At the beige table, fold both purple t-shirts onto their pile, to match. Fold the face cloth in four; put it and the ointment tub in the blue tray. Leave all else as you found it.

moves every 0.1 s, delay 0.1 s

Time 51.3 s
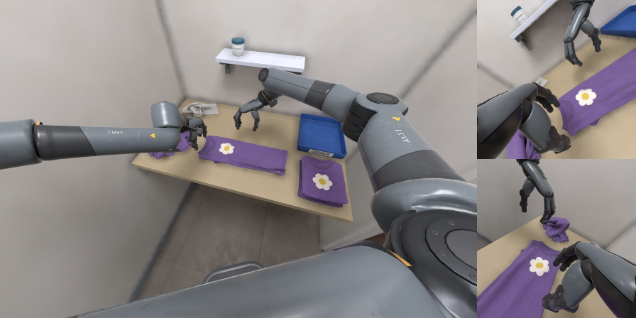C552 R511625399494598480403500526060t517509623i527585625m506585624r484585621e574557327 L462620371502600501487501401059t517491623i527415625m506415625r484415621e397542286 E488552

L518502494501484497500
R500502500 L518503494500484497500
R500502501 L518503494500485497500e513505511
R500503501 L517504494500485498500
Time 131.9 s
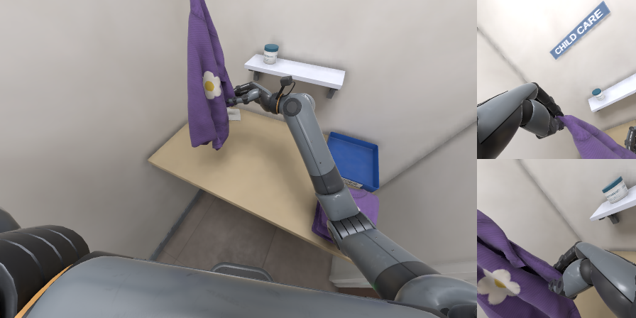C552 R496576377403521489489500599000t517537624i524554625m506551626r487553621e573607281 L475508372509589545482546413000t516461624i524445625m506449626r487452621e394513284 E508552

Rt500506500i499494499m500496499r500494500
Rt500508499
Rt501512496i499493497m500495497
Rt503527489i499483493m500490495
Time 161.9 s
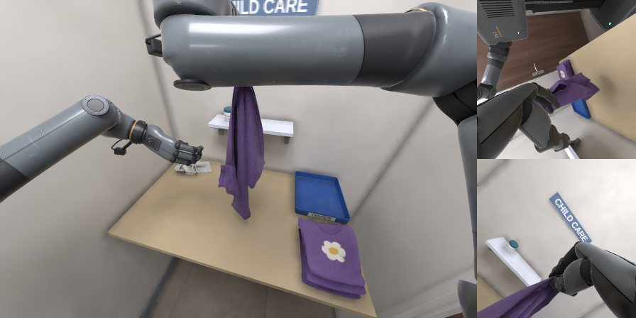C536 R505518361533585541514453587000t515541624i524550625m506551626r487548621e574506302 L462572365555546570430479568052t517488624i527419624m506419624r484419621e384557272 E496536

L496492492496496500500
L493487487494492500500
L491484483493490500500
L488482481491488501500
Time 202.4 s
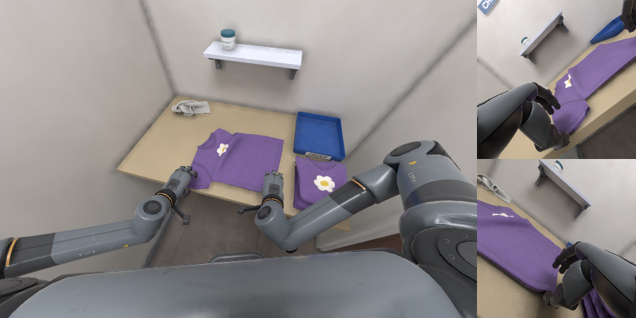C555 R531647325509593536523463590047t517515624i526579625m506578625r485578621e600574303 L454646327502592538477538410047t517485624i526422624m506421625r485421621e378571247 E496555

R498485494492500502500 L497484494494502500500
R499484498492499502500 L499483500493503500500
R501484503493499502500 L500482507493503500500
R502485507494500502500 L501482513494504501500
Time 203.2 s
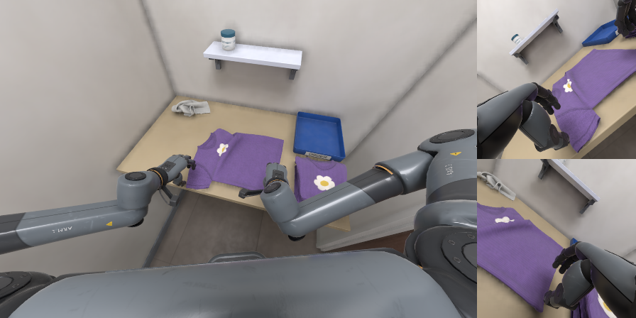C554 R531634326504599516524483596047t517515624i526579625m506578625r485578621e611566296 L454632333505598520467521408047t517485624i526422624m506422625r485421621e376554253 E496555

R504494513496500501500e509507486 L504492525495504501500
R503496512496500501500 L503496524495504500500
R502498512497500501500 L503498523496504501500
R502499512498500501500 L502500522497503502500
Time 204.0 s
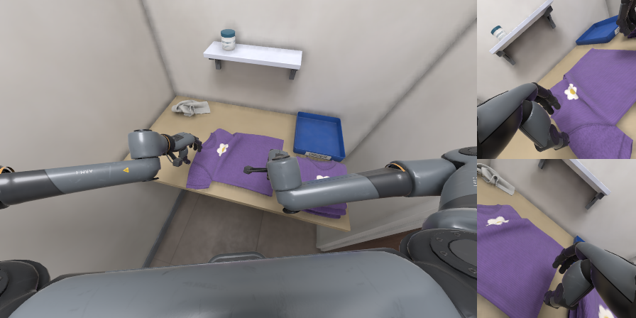C554 R533632336501600506525494597047t517515624i526579625m506578625r485578621e614565293 L456630353503600507457508410047t517485624i526422624m506422625r485421621e381553272 E496555

R502506511498500501500 L503508523497503502500
R502507511498500501500 L503509523497503502500
R502508510498500500500 L503510521498502501500
R502508509498500500500 L502510518498502501500
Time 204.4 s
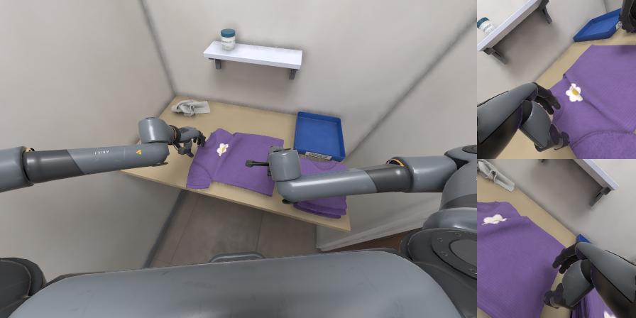C554 R534635341500600502525498597047t517515624i526579625m506578625r485578621e613565294 L457633362501600502452502412047t517485624i526422624m506422625r485421621e386554281 E496555

R501506506 L501509514
R500505504 L501507510499501501500
L501503505
hold
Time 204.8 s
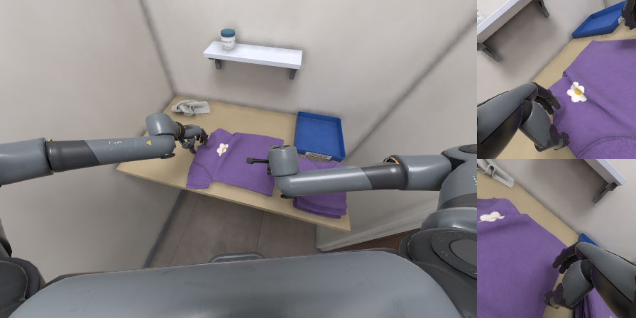C555 R535637343500600500525500597047t517515624i526579625m506578625r485578621e613566294 L458637368500600500451500413047t517485624i526422624m506422625r485421621e390555285 E496555

hold
R500500500 L500500499
Rt500497500i500502500m500503500r500503500 Lt500502500i500497500m500497500r500497500
R500502499 L500502501
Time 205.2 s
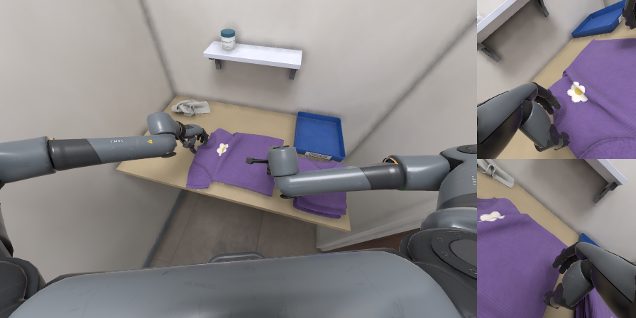C554 R535637343500600501525499597047t517515624i526579625m506578625r485578621e613566294 L458637368500600500451500413047t517485624i526422624m506421625r485421621e390555285 E496555

R499503497499501500500t500498500 L500504501m500498500r500498500
R499506495 L501507501
R498508493500501500500 L500509502
R498510492500501500500 L500510502500501500500
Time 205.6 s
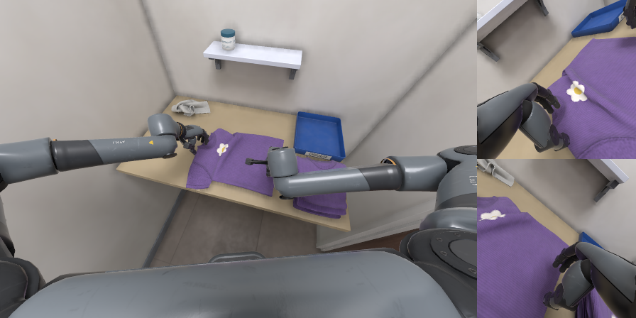C554 R534639342500600500526500597052t517513624i527581625m506581625r484581621e612567294 L458639368500600500451500413051t517487624i527419624m506419625r484419621e390557286 E496555

R498511492500501500500 L501512502
R498512494500501501500e497505501 L501513501
R499513495500502501500 L500513501
R500513497 L500512501500501499500
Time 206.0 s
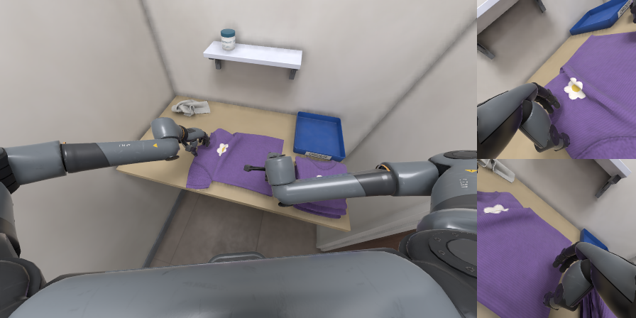C554 R533644339499600500527500596052t517513624i527581625m506581625r484581621e611570294 L458644369500600500450500413051t517487624i527419624m506419625r484419621e392560287 E496555

R500512499 L500512500
R499511500 L500511500
R500510500 L500510500
R500508500 L500508500
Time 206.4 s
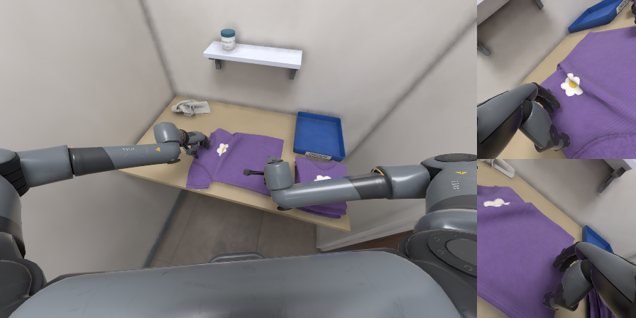C554 R533649338499600500528500596052t517513624i527581625m506581625r484581621e610573294 L458649369501600500449500414051t517487624i527419624m506419625r484419621e393563287 E496555

R500506499 L500505500
L500502500
R500501500
hold
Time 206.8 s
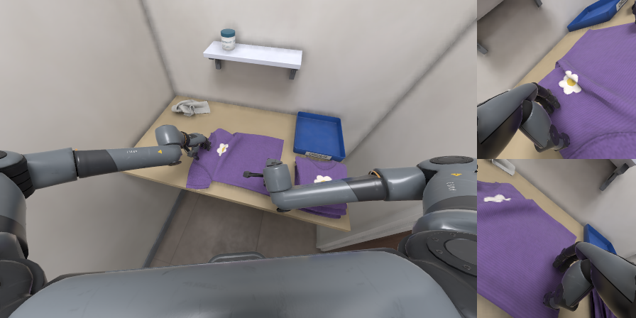C554 R533652338499600500528500596052t517513624i527581625m506581625r484581621e610574294 L458652369501600500449500414051t517487624i527419624m506419625r484419621e393564287 E496555

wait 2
R500501500 L500501500
R500502500 L500502500
R500503499 L500503500
R500504499 L500503500
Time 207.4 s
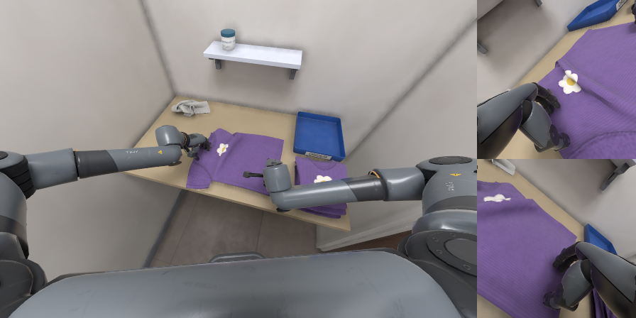C554 R533652338499600500528500596052t517513624i527581625m506581625r484581621e610574294 L458652369501600500449500414051t517487624i527419624m506419625r484419621e393565287 E496555

R500504500 L500503500
R500503500 L501503500
R500503500 L501503500
R500503500 L500503499
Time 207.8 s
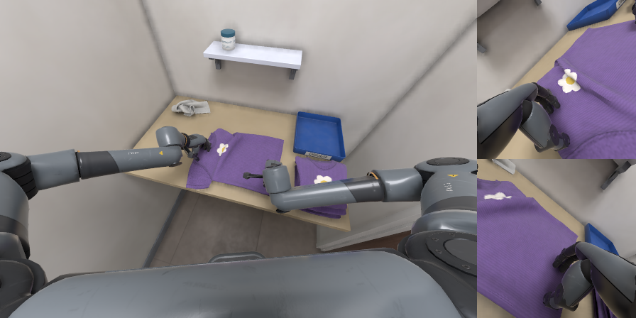C554 R533654338499600500528500596052t517513624i527581625m506581625r484581621e610575294 L458653370501600500449500414051t517487624i527419624m506419625r484419621e394566288 E496555

R500503500 L500504499
L500504500500500500500
R500504500
hold
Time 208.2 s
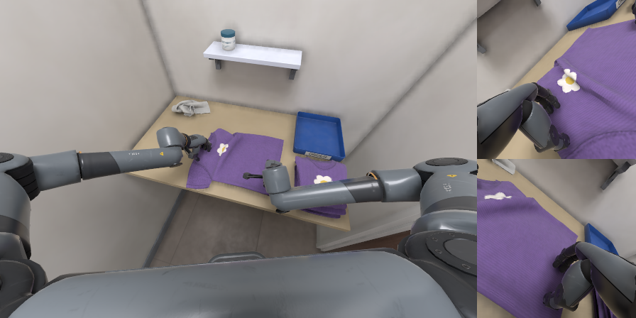C554 R533654339499600500528500596052t517513624i527581625m506581624r484581621e609575294 L458654370500600500449501414052t517488624i527419624m506419624r484419621e394566288 E496555

hold
Rt500506500i500495500m500495500r500495500 Lt500494500i500505500m500505500r500505500
R500503500
Ri500495500m500495500r500495500 Li500505500m500505500r500505500
Rt500505500i500495500m500495500r501494500 Lt501495500i500504500m500505500r500505500
Ri500495500m500495500r501494500 Li500504500m500505500r500505500
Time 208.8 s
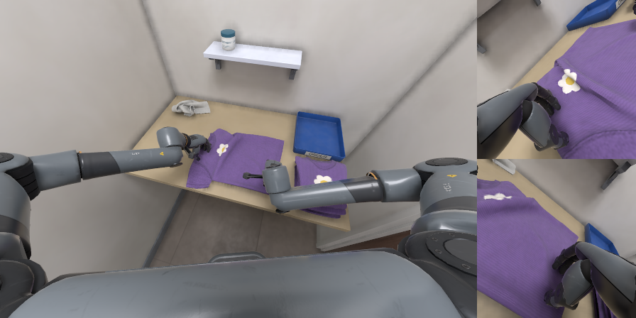C554 R533654338499600500528500596042t516517624i526575625m506575624r485574621e609575294 L459654370500600500449501414042t516483624i526425624m506425624r485425621e394566288 E496555

Rt501504500i500495500m500495500r501494499 Lt501496500i500504500m500505500r500505500
Rt501505500i500495500m500495500r501494499 Lt500495500i500504500m500505500r500505500
Rt501505500i500495500m500496500r500494500 Li500504500m500504500r500505500
Rt500505500i500495500m500496500 Lt500495500i500504500m500504500r500505500
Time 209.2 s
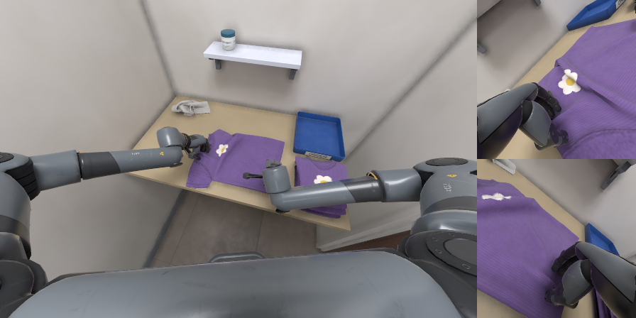C554 R533654338499600500528500596032t517520624i526569625m506569624r486566621e609575294 L459654370500600500449500414033t516480624i526429624m506431624r486432621e394566288 E496555

R501504501t500506500i500495500m500496500r500495500 Lt501495500i500504500m500504500r500505500
Rt500506500i500495500m500496501r500495500 Lt501494500i500504500m500504500r500505500
Rt500507500i500495500m500496501r500495500 Lt501494500i500504500m500504500r500505500
R501503500t501507500i499495500m500495500r500495500 Lt500494500i500504500m500504500r500505500
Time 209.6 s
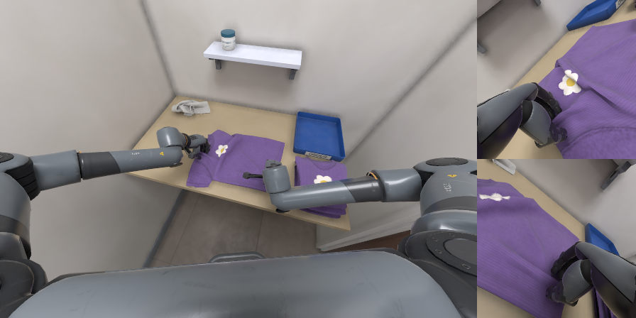C554 R533654339499600500528500596022t516526624i525563625m506564625r486560621e610575294 L459654370500600500449500414024t517475624i525434624m506436624r486438621e394566288 E496555

Rt501507500i499494500m500494500r500495500 Lt500494499i500504500m500504500r500505500
R501504500t500507500i499494500m500494500r500495500 Lt500494499i500504500m500504500r500505500
Rt500507500i499494500m500495500r500495500 Lt501495500i500504500m500504500r500505500
Rt500508499i499493499m500494499r500494500 Lt500496500i500504500m500504500r500505500
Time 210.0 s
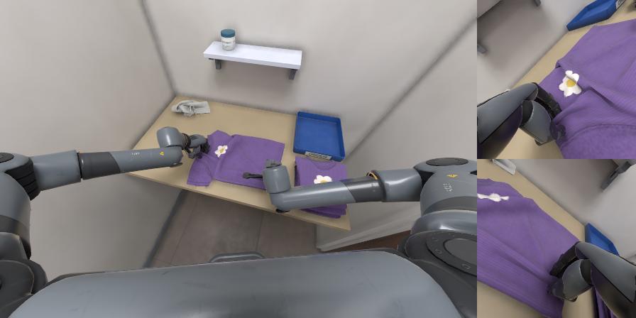C554 R533654338499600500528500596008t517532624i524557625m506557625r487554621e610575294 L459654370501600500449501414013t517469623i525439624m506441624r487444621e394566288 E496555

Rt500508499i499493499m500494499r500494500 Lt500496500i500504500m500504500r500505500
Rt500508499i499494499m500495500r500495500 Lt500495500i500504500m500505500r500505500
Rt500502499i499494499m500495500 Lt500495500i500504500m500505500r500505500
Ri500498499m500495500 Lt500495500i500505500m500505500
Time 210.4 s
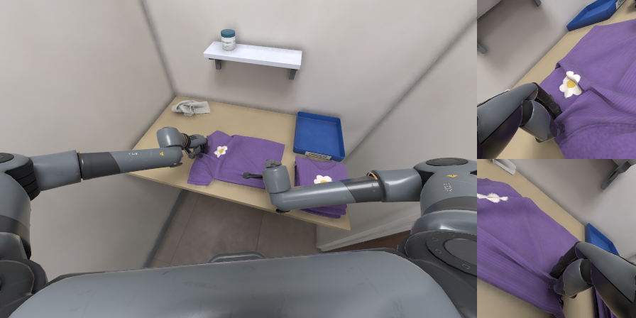C554 R533654338499600500528500596001t516535625i524553625m506552625r487548621e610575294 L459654370501600501449501414004t516465624i524443625m506446624r487450621e394566288 E496555

R501503500t501512497i499494498m500497499 Lt501494500i500505500m500505500
Rt503528490i499486494m500494496 Lt501493500i499506500m500505500
R501504500t506542480i498479490m500490494 Lt501498499i499507499m500503499
Rt507545476i498476488m500488493 Lt501488497i499507498m500504498
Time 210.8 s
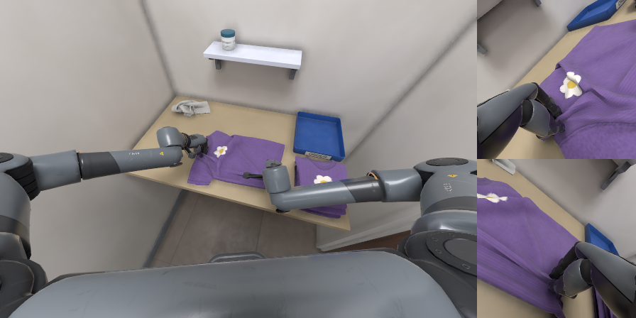C554 R533654339499600500528500596000t516536624i524550625m506552625r487548621e610575294 L459653370501600501449501414001t516466625i524446626m506448626r487452621e393566288 E496555

Rm500487493 Lt503472489i499515493m500509495
Lt506458480i498522489m500513493
Rt508544476 Lt507454475i498525487m500515492
Ri498476487 L499504500
hold
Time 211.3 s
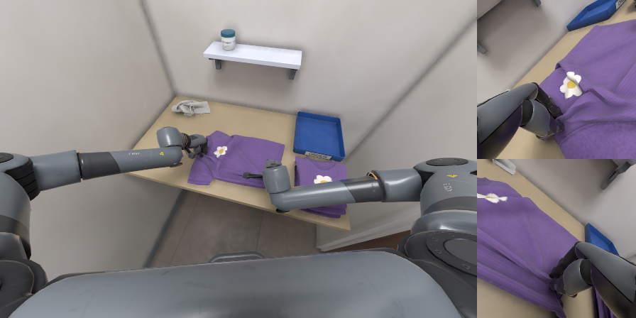C554 R533654339499600500528500596000t515537624i524550625m506552625r487548621e610575294 L459653370501600501449501414000t516464625i524447625m506448626r487452621e394566288 E496555

Ri498475487
hold
hold
L499504500
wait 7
L499505500
hold
L499504500
hold
hold
hold
hold
R502501501 L498501500499499501500
R502497502499500499500 L496497500499497501500
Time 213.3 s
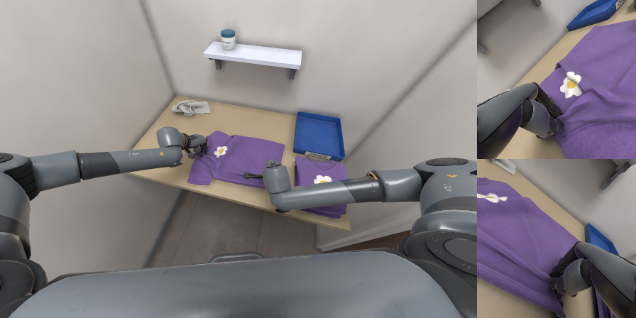C554 R533653338499600500528500596000t515538624i524551625m506553625r487548621e610575294 L458653370500600500449500414000t516463625i524447625m506447626r487452621e393566288 E496555

R503490503 L495490501500495500500
R503483503m500485492 L494484501500494500500
R503479503 L493479500500494500500
R503477504500499500500 L494476500500493500500
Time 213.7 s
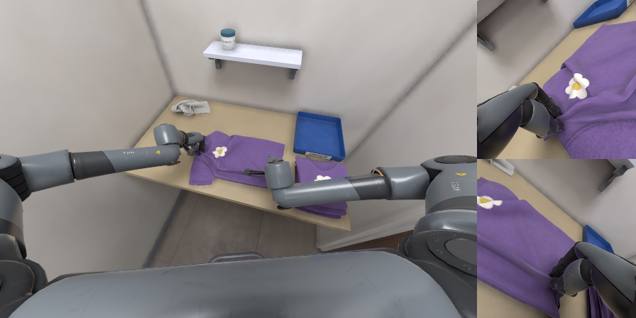C554 R534647340500600499528501596000t515539624i524551625m506553625r487548621e611572293 L456647370500600500457500410000t516463624i524447625m506447626r487452621e391563285 E496555

R503476505 L495476500499494500500
R503475506500499499500e504483502 L497477501499495500500
R503476506e504483502 L497476501500496501500
R503476506e504484501 L497476501500497501500
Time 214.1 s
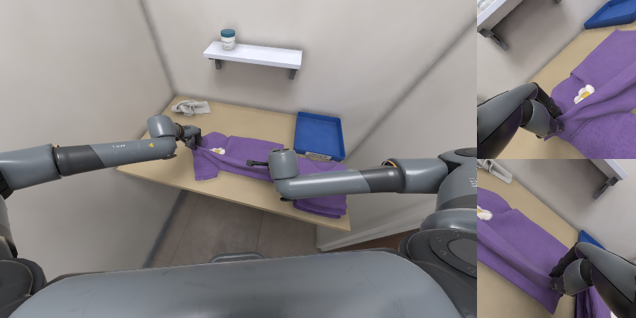C555 R536637342501600499527500596000t515539624i524551625m506553626r487548621e614565294 L454637370500600500464500407000t516463624i524447625m506447626r487452621e389558283 E496555

R503476505 L498476500500497500500
R503475506 L499475501500497500500
R502476506 L498476501500497500500
R502476506 L498476501499498500500
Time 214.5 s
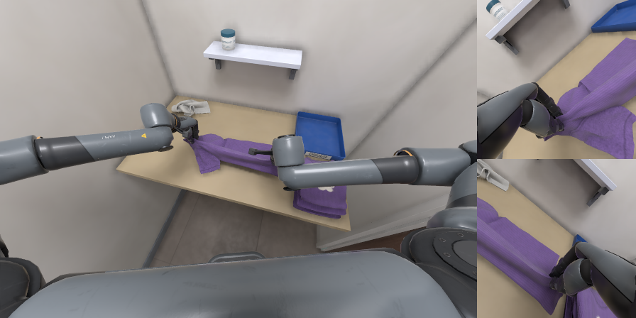C554 R537626345500600499527500596000t515539624i524551625m506553626r487548621e615559293 L453626370500600500468500405000t516463624i524447625m506447626r487452621e387553282 E496555

R502476505500499500500 L498476501499498500500e498483498
R503475505 L500475501500497500500
R502475504 L499475500500497500500
R502476503 L499475500500497500500
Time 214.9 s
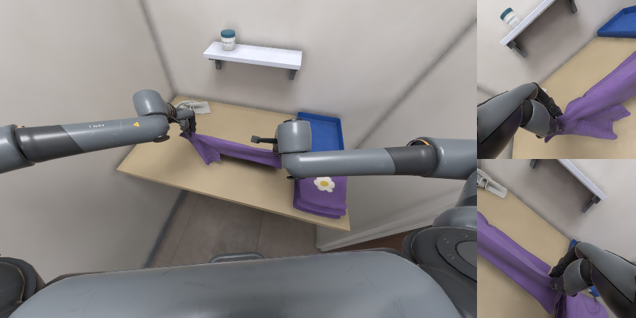C554 R538616347500600500526500597000t515539624i524551625m506553626r487548621e616554292 L453616370500600499472499404000t515463624i524447625m506447626r487452621e386548281 E496555

R501476502 L499475501500497500500
R501475502 L499476500
R500475501 L500476499500499501500
R500476500500499499500e501508498 L499475499
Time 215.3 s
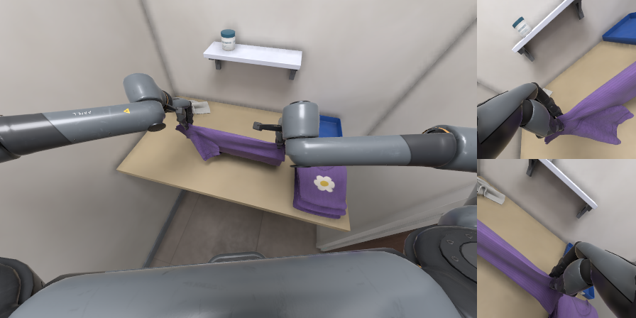C555 R538607348500600500526500597000t515539624i524551625m506553626r487548621e617550292 L453607370500600499475500403000t515463624i524447625m506447626r487452621e386544280 E496555

R500475499e501527497 L499475499
R500476499499500500500e499530499 L500475499t508456476
R500476499e496525502 L499475498
R500476499e494520504 L498475498
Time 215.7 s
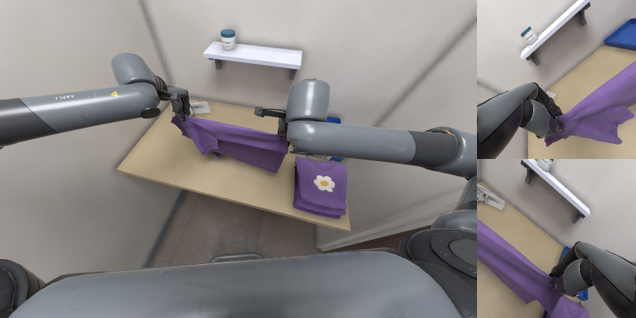C554 R538596347500600499525501597000t515539624i524551625m506553626r487548621e617557291 L452596370499600500475500403000t515463624i524447625m506447626r487452621e386540279 E496555

R500475498e494513505 L499475497
R500475498e495506506 L499475496
R500475497e495501507 L499475496
R499475497e495498508 L499476496
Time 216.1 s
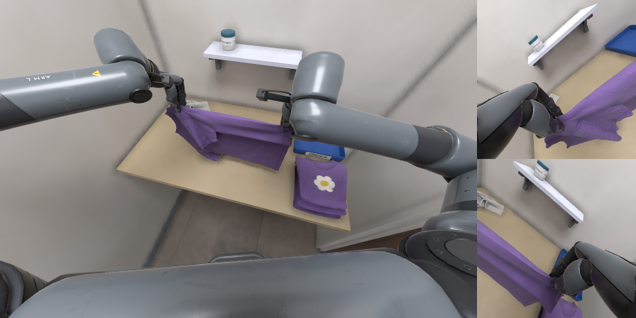C554 R538584347500600499525501597000t515539624i524551625m506553626r487548621e614562294 L452584368500600500475500403000t515463624i524447625m506447626r487452621e385534277 E496555

R499475496 L499475496
R499476496 L499475496
R499478496e498487506 L499477496
R499481496e501481503 L499480496
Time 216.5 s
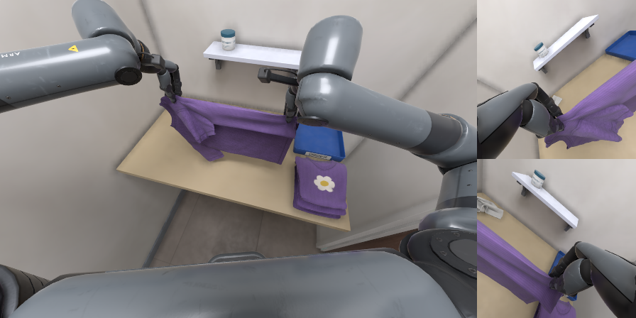C554 R537573345500600499525501597000t515539624i524551625m506553626r487548621e612559297 L452573367499600500475500403000t515463624i524447625m506447626r487452621e385531275 E496555

R500485497e502483501 L499485497
R500489497e501488500 L499490498e501493498
Re500492500 L499495499
R500499500
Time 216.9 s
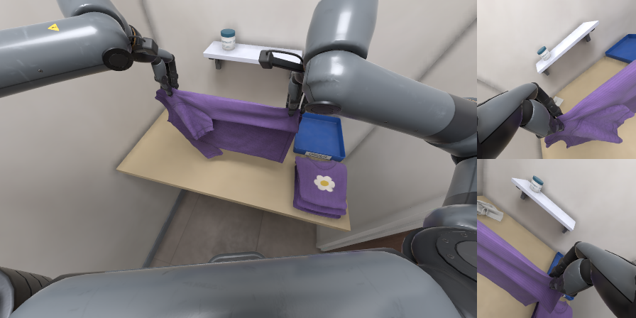C554 R537569344501600499525501597000t515539624i524551625m506553626r487548621e613553297 L451569366500600500475500403000t515463624i524447625m506447626r487452621e385528274 E496555

hold
hold
hold
hold
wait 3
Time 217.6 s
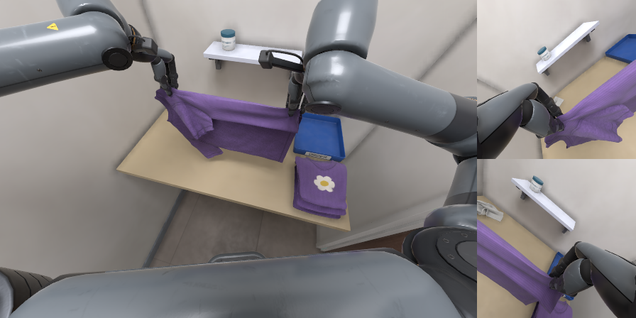C554 R537569344500600499525501597000t515539624i524551625m506553626r487548621e613553297 L451569366499600500475499403000t515463624i524447625m506447626r487452621e385528274 E496555

hold
R500501502501500500500 L501501502
R501503505502500499500e503493497 L502503506502500499500
R503506509503500499500e505489494 L503506510503500499500
R504507512504500499500e506493493 L503508512504500499500
R504510514505500499500 L504510514505500498500
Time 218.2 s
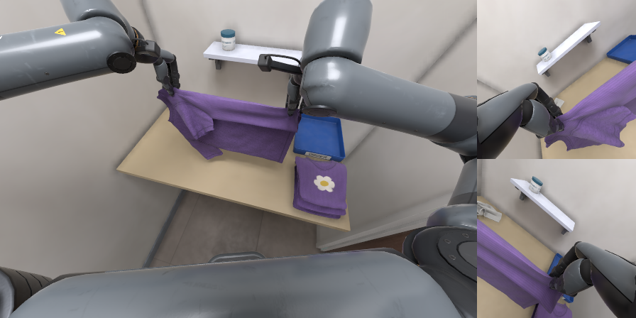C554 R538571347502600502525497597000t515539624i524551625m506553626r487548621e614551295 L452571369500600502475502403000t515463624i524447625m506447626r487452621e386530276 E496555

R504511516506500499500 L505511516505500498500
R504512516506499500500 L504511517505500498500
R505513516505499499500 L504514516505500499500
R505514515504500499500 L504514515505500499500
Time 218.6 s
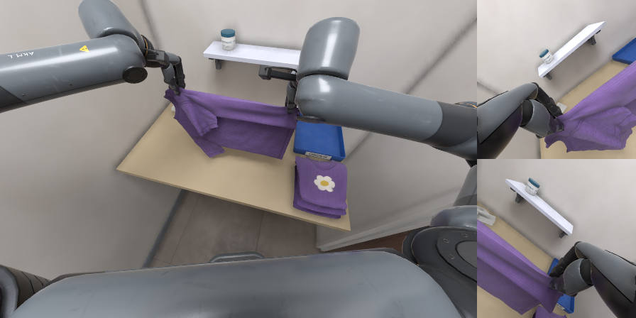C555 R540575354503599510525489596000t515539624i524551625m506553626r487548621e616553294 L454575376503600509475510404000t515463624i524447625m506447626r487452621e387534280 E496555

R504514515504500499500 L505514515504500499500
R503514515504500499500e500511499 L504514516504500499500
R504515515504500499500e499513499 L504515516504500499500
R504515516504500499500 L504515515504500498500
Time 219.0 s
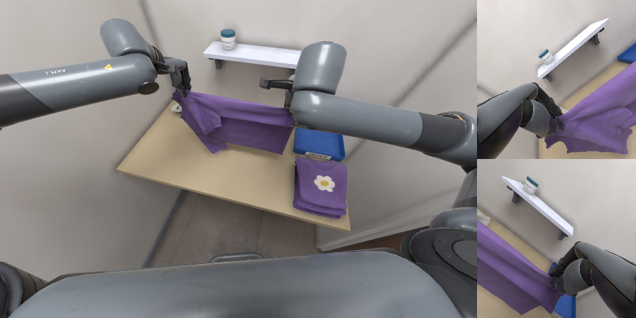C554 R541581360504599515524484596000t515539624i524551625m506553626r487548621e616555294 L456581382504599514475515404000t515463624i524447625m506447626r487452621e388537283 E496555

R504515515504500500500 L504515514504500499500
R504515514504500500500 L504515515504500499500
R505516514504500499500 L504515515505500499500
R504516515504500499500 L504516514504500499500
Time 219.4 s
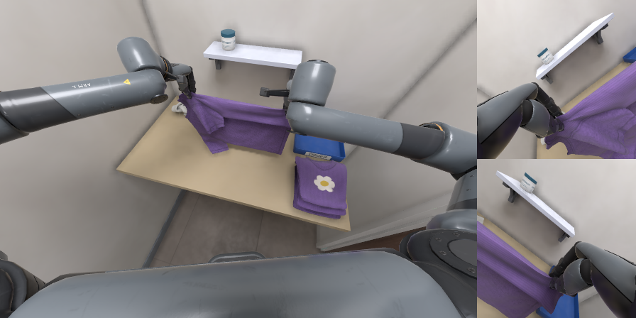C554 R543588368505598521524478595000t515539624i524551625m506553626r487548621e615561293 L458588390505598521475521405000t515463624i524447626m506447626r487452621e391544288 E496555

R504516515504500499500 L504516514504500499500
R504515515504500499500 L504515515504500499500
R504515514504500499500 L504516514504500499500
R504515514504500499500 L504515514504500499500
